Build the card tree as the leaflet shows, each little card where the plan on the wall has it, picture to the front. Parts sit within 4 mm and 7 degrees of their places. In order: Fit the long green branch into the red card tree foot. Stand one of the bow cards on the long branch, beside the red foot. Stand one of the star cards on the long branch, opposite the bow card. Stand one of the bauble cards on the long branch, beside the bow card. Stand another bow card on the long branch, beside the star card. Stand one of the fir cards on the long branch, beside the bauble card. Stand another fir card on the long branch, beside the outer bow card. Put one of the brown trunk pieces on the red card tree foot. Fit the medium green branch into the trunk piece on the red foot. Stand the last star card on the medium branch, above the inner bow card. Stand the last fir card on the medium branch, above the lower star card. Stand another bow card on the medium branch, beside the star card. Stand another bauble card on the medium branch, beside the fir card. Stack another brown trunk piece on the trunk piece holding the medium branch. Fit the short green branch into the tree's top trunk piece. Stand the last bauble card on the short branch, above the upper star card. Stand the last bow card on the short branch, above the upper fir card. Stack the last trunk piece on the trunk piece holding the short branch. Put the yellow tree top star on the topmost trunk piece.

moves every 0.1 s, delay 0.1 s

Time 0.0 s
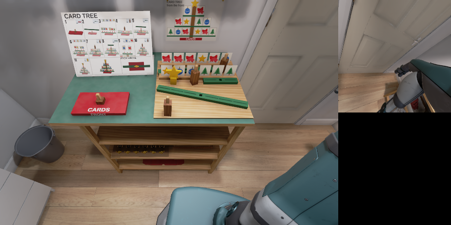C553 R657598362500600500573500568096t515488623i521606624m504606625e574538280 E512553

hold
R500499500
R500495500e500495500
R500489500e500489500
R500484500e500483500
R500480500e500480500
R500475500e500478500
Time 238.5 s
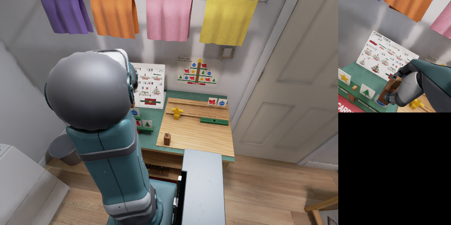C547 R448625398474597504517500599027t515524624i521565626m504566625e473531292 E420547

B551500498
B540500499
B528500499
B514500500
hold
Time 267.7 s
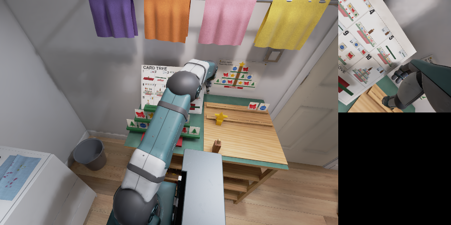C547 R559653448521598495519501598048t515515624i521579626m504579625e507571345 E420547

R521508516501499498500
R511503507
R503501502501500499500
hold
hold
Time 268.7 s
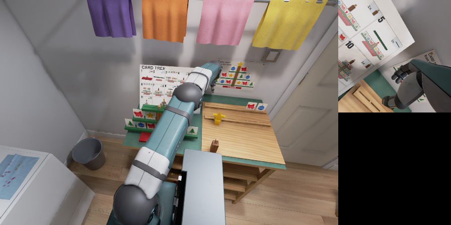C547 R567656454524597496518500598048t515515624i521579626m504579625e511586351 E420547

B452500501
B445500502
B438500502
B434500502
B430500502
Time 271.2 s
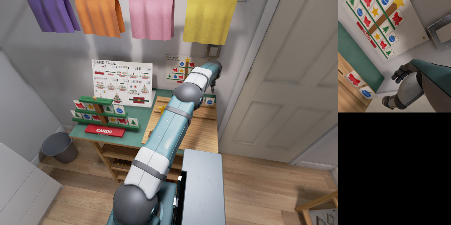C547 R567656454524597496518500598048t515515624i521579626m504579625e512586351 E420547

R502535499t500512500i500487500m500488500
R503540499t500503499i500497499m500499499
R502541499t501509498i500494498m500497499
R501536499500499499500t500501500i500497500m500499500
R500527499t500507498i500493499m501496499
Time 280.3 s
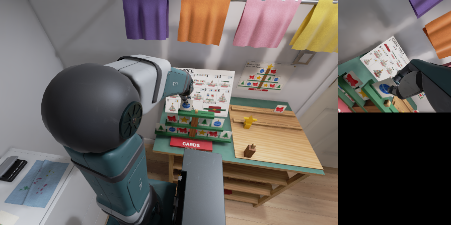C547 R517623386524597503511494599000t515541624i521552625m505552625e476530283 E420547

R500505500
R500505500
R500506500
R500506500t501515494
R500505500
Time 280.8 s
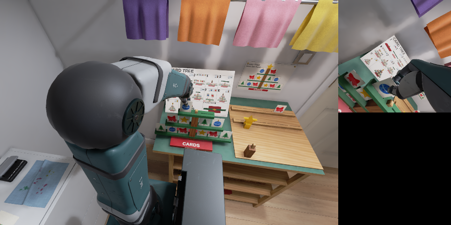C547 R517626386524597503511494599000t515541624i521552625m505552625e477530285 E420547

R500503500
hold
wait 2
Rt501507497i500495498m500497498
Rt501500500i500499500m500499500
Rt500498500i500502500m500502500
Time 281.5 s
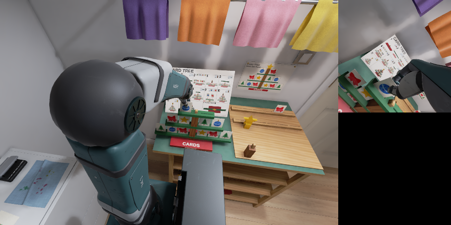C547 R517627386524597503511494599000t515541624i521552625m505552625e477531285 E420547

Rt500496500i500504500m500505500
Rt499490500i500513500m500512500
Rt500490500i500511500m500510500
Rt500494500i500507500
hold
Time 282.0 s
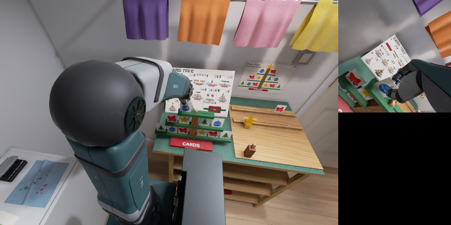C547 R517627386524597503511494599012t515534624i521560625m505560625e477531285 E420547

hold
hold
R500493500
R500480500
R505473505
R514476514500501500500
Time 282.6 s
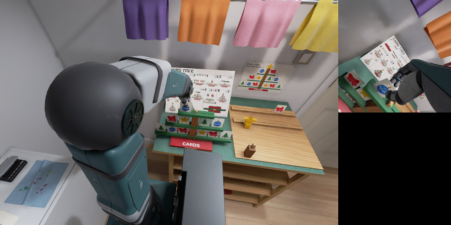C547 R517624386524597503511494599020t515530624i521564625m505564625e476530283 E420547

R522493523499502500500
R527515529498502500500
R528531531498502500500
R529536530499502499500
R528537529499502499500
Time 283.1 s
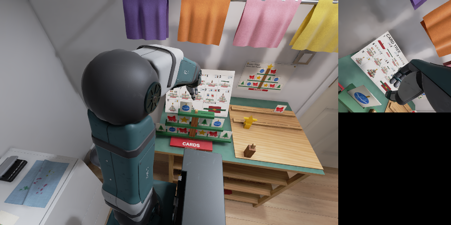C547 R526622396524597501513496599020t515530624i521564625m505564625e483532297 E420547

R528537529
R528537530499501499500
R528537529499501499500
R524533526
R519526520500501500500
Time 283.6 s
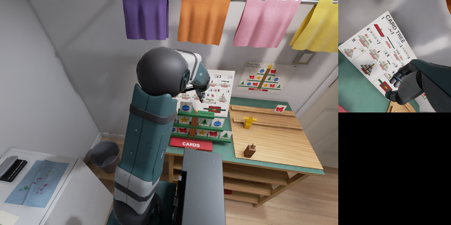C547 R542643413524597497516499599020t515530624i521564625m505564625e495543320 E420547

R512517513
R506507505
R501501501
hold
hold
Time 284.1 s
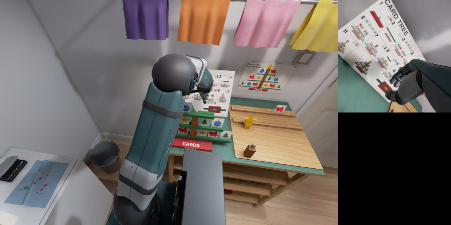C547 R548651419524597496517500598020t515530624i521564625m505564625e500549327 E420547

B498500500
R500500500500500500500 B492500500
B483500500
B474500501
B466500501
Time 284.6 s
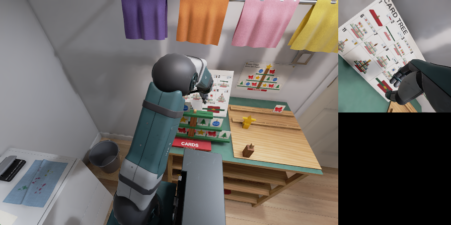C547 R548651419524597496517500598020t515530624i521564625m505564625e502549327 E420547

B457500501
B450500501
B444500502
B438500502
B434500501
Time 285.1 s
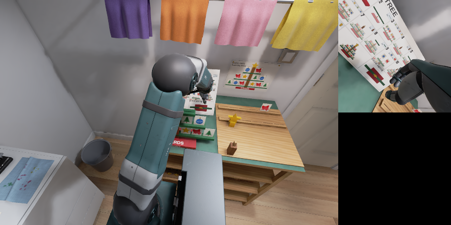C547 R548651419524597496517500598020t515530624i521564625m505564625e500549327 E420547

B430500501
B428500501
B427500502
B427500502
B429500502
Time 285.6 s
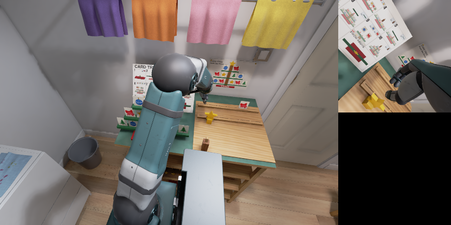C547 R548651419524597496517500598020t515530624i521564625m505564625e504549327 E420547

B431500501
B435500501
B440500501
B445500501
B452500501
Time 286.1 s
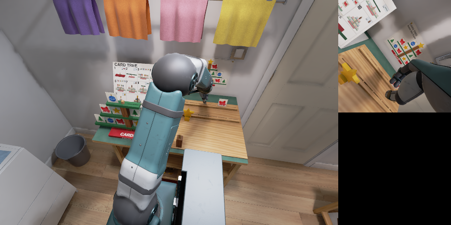C547 R548651419524597496517500598020t515530624i521564625m505564625e499549327 E420547

B460500501
B468500501
B477500500
B486500500
B494500500
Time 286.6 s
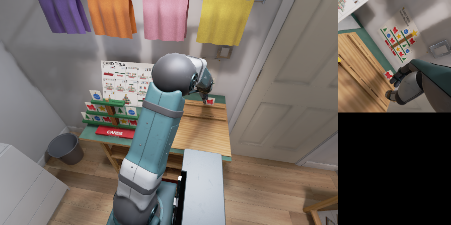C547 R548651419524597496517500598020t515530624i521564625m505564625e500549327 E420547

hold
hold
hold
R501501502
R505504510
